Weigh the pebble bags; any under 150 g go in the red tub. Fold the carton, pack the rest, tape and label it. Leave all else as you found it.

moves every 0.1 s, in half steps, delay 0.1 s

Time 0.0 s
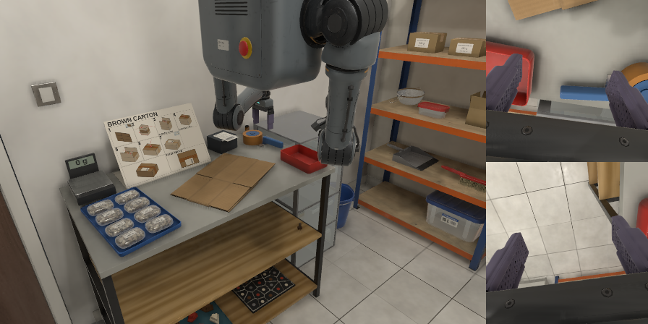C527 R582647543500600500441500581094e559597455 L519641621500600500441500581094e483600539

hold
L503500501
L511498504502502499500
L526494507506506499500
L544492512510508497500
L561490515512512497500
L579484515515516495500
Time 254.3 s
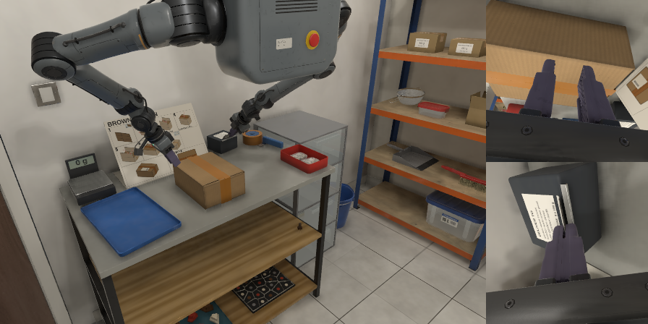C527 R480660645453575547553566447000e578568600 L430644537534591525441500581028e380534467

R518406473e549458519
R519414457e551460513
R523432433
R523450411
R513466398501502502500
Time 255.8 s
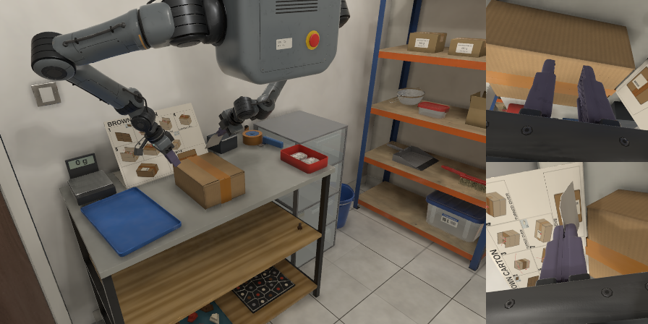C527 R470633577451566558542576450000e545558604 L430644536534591525441500581028e380534467

R450502388508506507500e391514422
R452502388508506507500e426530420
R451500390508506507500e446542417
R455500402507506505500e464542422
R475500443
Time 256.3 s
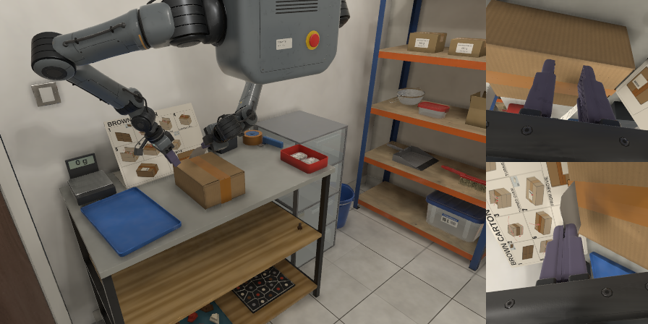C527 R456633547450556566534583456000e515562583 L430645536534591525441500581028e380534467

hold
R502500504
hold
R499508498501500502500 L500500500
R505534496508500507500 L507500505
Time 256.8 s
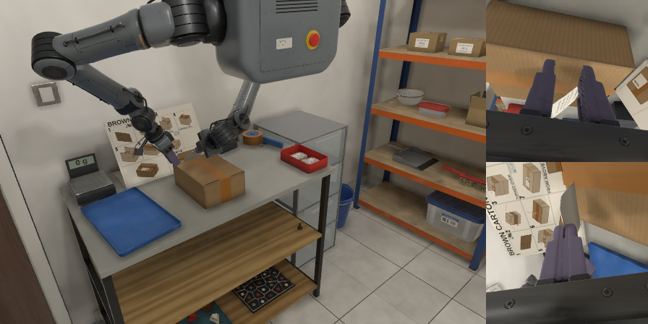C527 R453633540451554568533584456000e513565577 L430645536534591525441500581028e380534467

R508556489513500509500e489520459 L513500509499500503500
R509560487511500508500e499530461 L522500514495500509500
R510556488507500505500e503528465 L528500522489500514500
R509550491e508526470 L533502526485500519500
R506544490501500502500e508522476 L535506527483500524500
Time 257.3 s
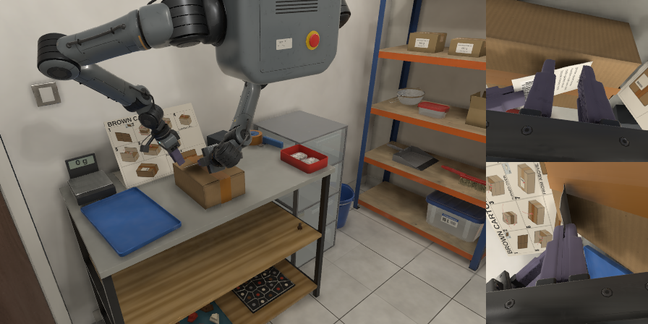C527 R455646538447545572526590464000e511570567 L435645539529593521441500581028e381535475

R505530493 L538520528483500524500
R505516496 L537534526484500521500
L535544523485500520500e552530604
L529546519488500517500e553528586
L518538509494500510500
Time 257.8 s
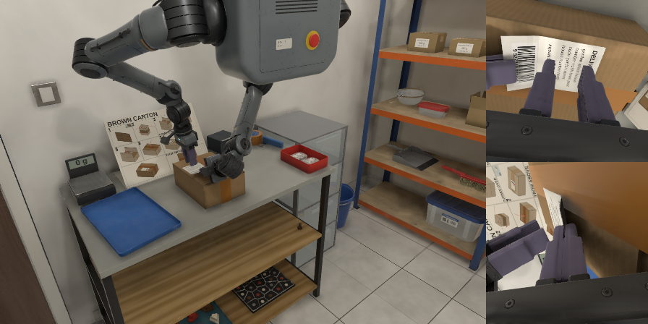C527 R456653536447543573525590465000e512574563 L445652547508599506441500580028e390541504

L505528502
L499514498
hold
hold
R502496499500500500513
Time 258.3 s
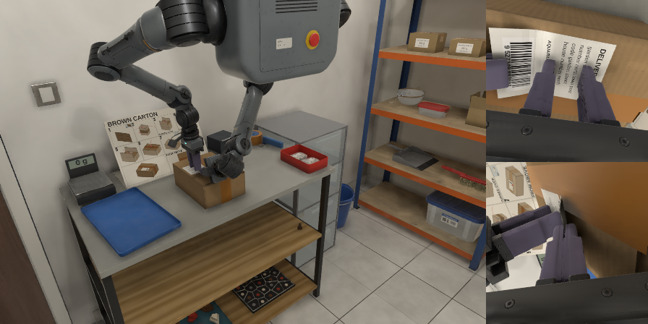C527 R456654536447544572526590464000e513574563 L447657548504600503441500580028e395545510

hold
hold
hold
hold
R503498496503500501500
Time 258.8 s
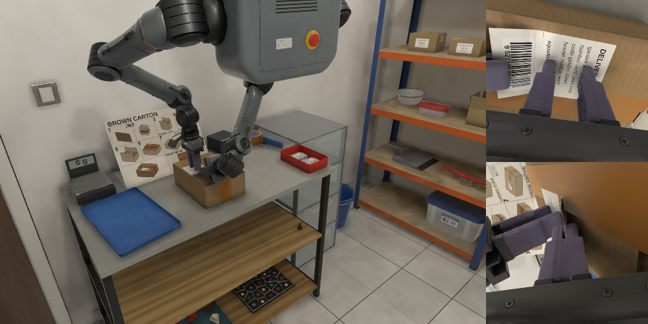C527 R456654536447545572526589464010e513574563 L447657548504600503441500580028e395545510

R507498492500500500500
R517490481496500495500
R533476475488500490500e521504530 L501502497
R553462490473500480500e559508576 L505490493
R568450516459500471500 L512480483
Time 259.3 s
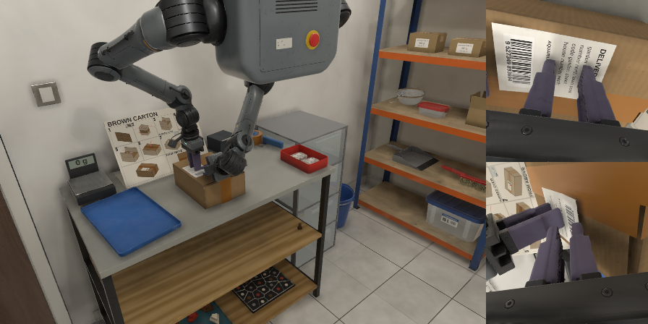C527 R460651533448549570529587461013e514574565 L447657548504600503441500580028e395545510

R575444544458500469500 L525486470
R576448556462500472500 L531500458
R572458561465500475500 L525514468
R564466563470500479500 L509522487
R543480548482500486500 L501518497
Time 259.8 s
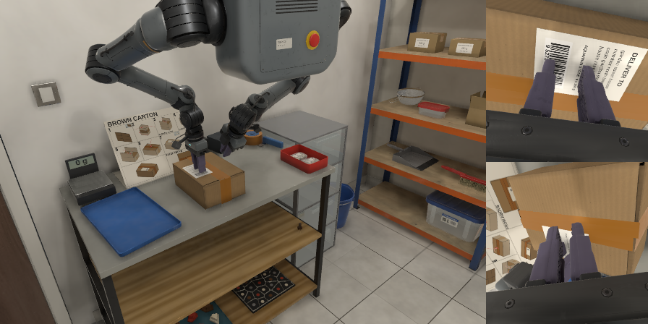C527 R479637543467583545549556433013e556581587 L453656540504600504441500580028e394546507

R519494520
R502500504
hold
hold
hold
